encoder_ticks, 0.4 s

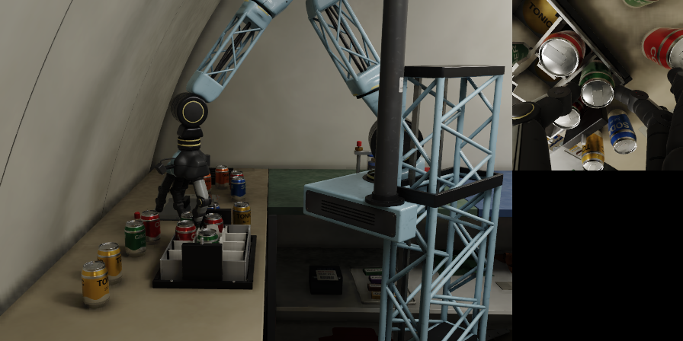R joints -40 25 19 120 -17 36 69, 381 453 949, 5 0 -100, 100 4 5, 42, tips 0 -35 176, 30 97 175, 0 31 178, -30 95 176. Torso joints 495. Base. Camera -753 1198 1362, 74 -64 -22, -65 -76 0
1591,2334,2260,3414,1850,2456,2832,42,0,-35,176,30,97,175,0,31,178,-30,95,176,495,0,0,2048

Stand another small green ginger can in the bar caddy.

1591,2340,2260,3412,1851,2457,2830,45,0,-36,176,30,96,176,0,32,178,-30,95,176,495,0,0,2048
